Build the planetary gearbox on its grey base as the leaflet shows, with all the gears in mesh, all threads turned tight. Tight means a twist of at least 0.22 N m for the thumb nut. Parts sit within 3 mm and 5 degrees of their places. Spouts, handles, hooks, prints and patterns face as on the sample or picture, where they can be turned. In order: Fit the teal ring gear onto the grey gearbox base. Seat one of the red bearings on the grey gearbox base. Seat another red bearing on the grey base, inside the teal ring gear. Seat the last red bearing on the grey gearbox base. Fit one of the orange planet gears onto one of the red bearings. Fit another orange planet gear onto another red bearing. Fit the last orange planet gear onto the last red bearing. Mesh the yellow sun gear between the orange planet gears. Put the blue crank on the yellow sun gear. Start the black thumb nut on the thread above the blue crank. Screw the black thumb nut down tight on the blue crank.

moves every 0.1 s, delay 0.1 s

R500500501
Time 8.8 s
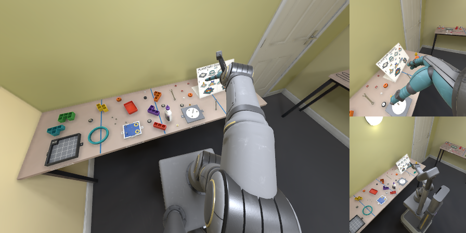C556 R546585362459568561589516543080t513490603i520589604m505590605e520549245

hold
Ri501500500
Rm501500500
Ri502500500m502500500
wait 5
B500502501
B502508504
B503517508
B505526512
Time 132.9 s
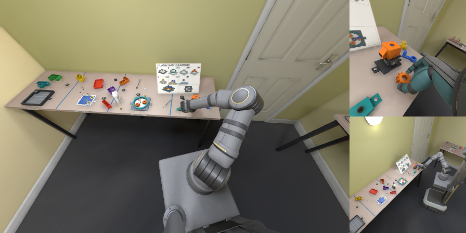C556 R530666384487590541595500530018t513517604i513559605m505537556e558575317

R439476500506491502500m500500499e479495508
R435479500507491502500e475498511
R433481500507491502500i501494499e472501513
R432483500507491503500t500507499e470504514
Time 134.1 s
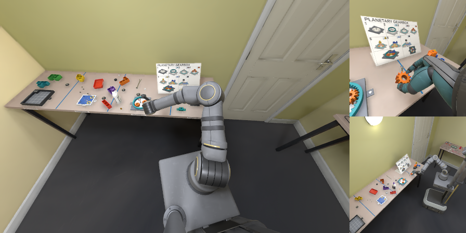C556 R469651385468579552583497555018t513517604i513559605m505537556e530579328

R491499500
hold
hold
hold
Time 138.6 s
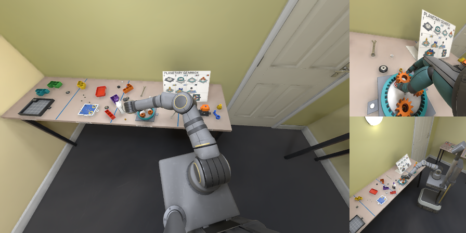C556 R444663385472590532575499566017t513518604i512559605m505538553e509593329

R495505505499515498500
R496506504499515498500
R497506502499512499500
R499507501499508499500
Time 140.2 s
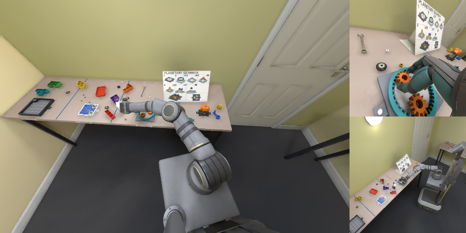C556 R442670386482592535587498549018t514518604i512558605m505538553e497603326

R501499500t500499500i500501500
R500497500
R500492501500500501500t500498500i500502500
R500489501t500498500i500502500
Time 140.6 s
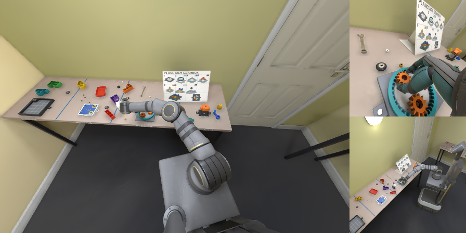C556 R442670386482592535587498549020t514516604i513560605m505538553e497603326

R500486501499500502500
R500488501
Ri500501500m500499503
Rt499500500i500502500m500500505
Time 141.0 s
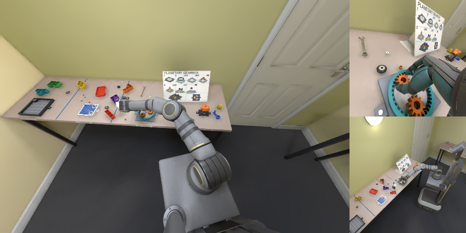C556 R442667387481592535587500549023t514515604i513562605m505538553e498601326

Rm500500505
R501499500m500500505
Rm500499504
Rt500503500i500497500m500499504
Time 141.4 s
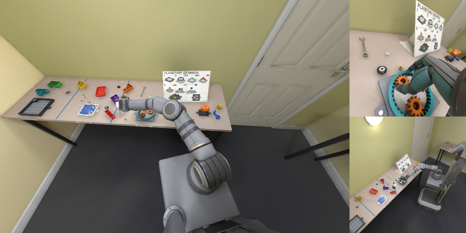C556 R442666387481592534587500549023t513514604i513564605m505537559e498601326

Rt500509500i500492500
Rt500512500i501488500
Rt500504500i501495500
Rt501515496i502484495m500500498
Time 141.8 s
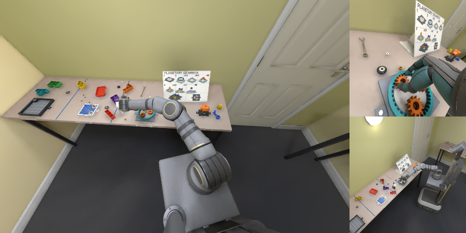C556 R442666387481592534587500549010t513523604i513555605m506536563e498601326

Rt500502500i500497500m499500500
Rt499501501
Rt500501500i500499500
Rt502520492i503481491m500500498
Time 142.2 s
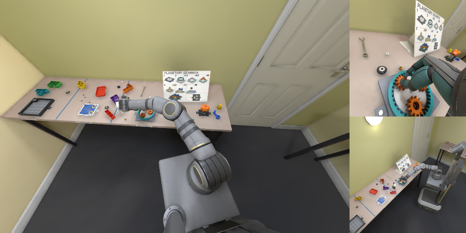C556 R442666387481592534587500549003t513527604i513550605m505536562e498601326

Rt500500501i500501500m501500500
Rt499495502i498507503
Ri497508503m500500501
hold
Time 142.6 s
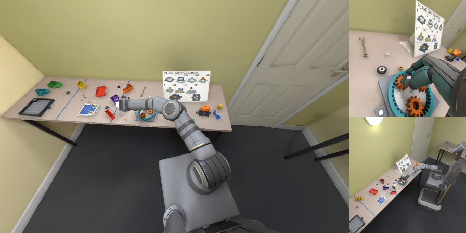C556 R442666387481592534587500549000t513531604i515547604m505536562e498601326

hold
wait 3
R501503500
R501506500
R501508500
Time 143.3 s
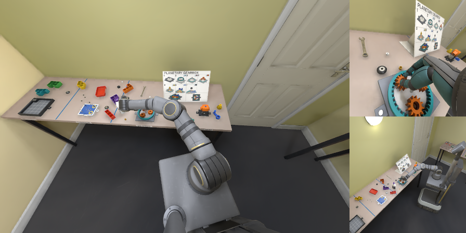C556 R442667387481592534587500549003t512528605i513551605m505536562e498601326

R500509500
R501511500
R500512501t499499500
R500512500i499501500
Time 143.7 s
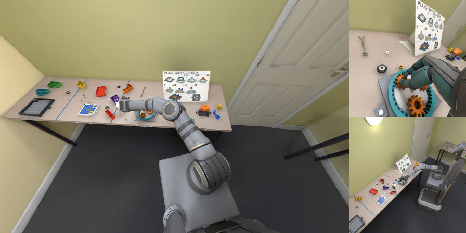C556 R442668387480592535587500549002t514528604i514550605m505536562e498602327

hold
Rt498499500
Ri499502501
Rt497498501
Rt498500500i499501500
R500507501t498499500i499502500
R500499501t498495500i499506500e502501501
R502491500499500500500t498491501i499510501e506497503
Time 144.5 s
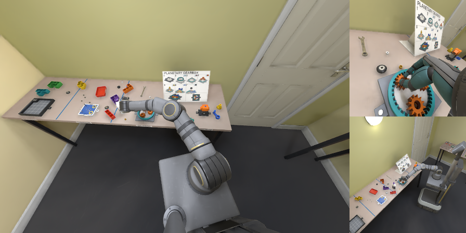C556 R442668387480592535587500549002t514528604i513550605m505536562e498602327

R505485498t498489501i499511501e510489503
R516477496501500501500i500508500e520481508
R530474494502500501500e534469509
R546473494503501502500i500501500e548465511
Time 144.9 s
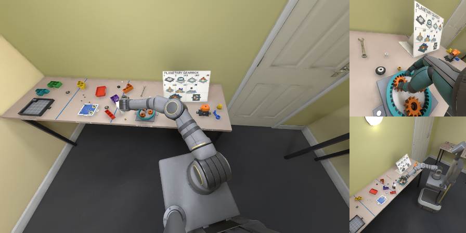C556 R444663386480592535587500549018t512518605i513561605m505536562e504597328

R558476494
R565480495503501502500
R569484496503501501500
R571487497503501501500
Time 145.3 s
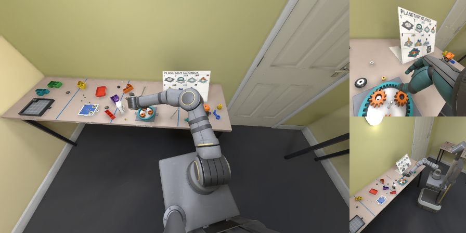C556 R459656384478590538587500549019t512517605i513561605m505536562e518587330

R572489497503501501500e559471486
R571491497503501502500e557474481
R571493498503501502500e555476477
R571494498503501502500e551477472
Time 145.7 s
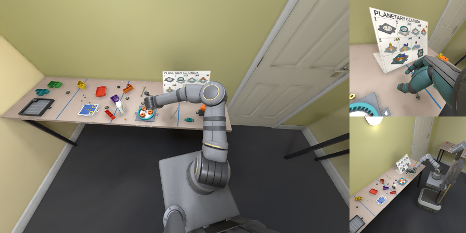C556 R485652383477588542588500548019t512517605i513561605m505536562e541575324

R572495499503501501500e547479469
R572496499503501501500e544481465
R571497499503501501500e540483463
R571498499503501502500e536485461
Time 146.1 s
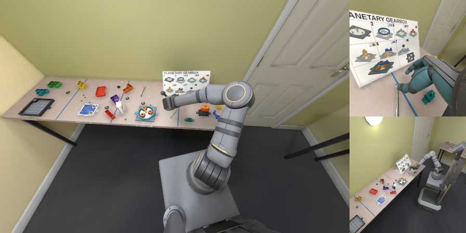C556 R505650383476586545588500547019t512517605i513561605m505536562e553570316

R571499500503501502500e533487461
R571500500503501502500e530490461
R572501501503501501500e527494462
R571502501503501501500e525497464
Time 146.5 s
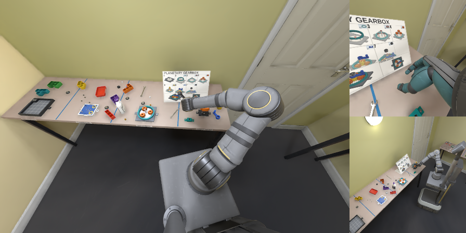C556 R531650383474583549589500546019t512517605i513561605m505536562e567565300

R571502501503501501500e523500466
R571503501503501502500e522503469
R571505502504501502500e522507472
R571506503504501502500e522512475
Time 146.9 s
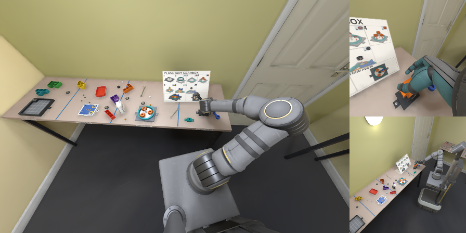C556 R554651383473581552589500546019t512517605i513561605m505536562e574566290

R571508504504501501500e522516478
R568511505503501501500e522520483
R564514506503501501500
R553516506503501501500
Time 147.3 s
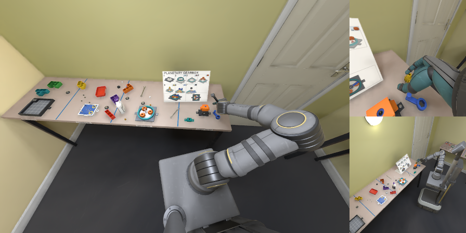C556 R576653384472578555589500545019t512517605i513561605m505536562e581571284

R538517507502501501500
R521515506
hold
hold
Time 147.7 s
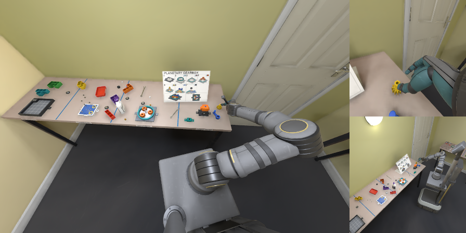C556 R588658386471577557590500544019t512517605i513561605m505536562e585577284

hold
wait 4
R499500501
hold
hold
